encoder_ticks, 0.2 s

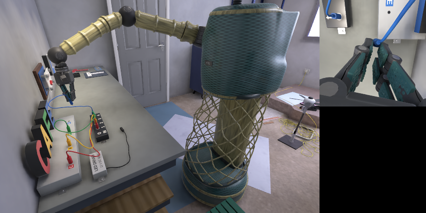R joints 110 24 39 62 -46 -65 -57, 966 -264 154, -1 8 -100, 97 -25 -3, 12. Torso joints 676. Base. Camera 865 716 516, -38 -80 -46, -90 44 -2
3301,2324,2495,2750,1530,1313,1397,12,676,0,0,2048

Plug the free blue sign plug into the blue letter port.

3267,2341,2566,2724,1588,1356,1336,0,676,0,0,2048
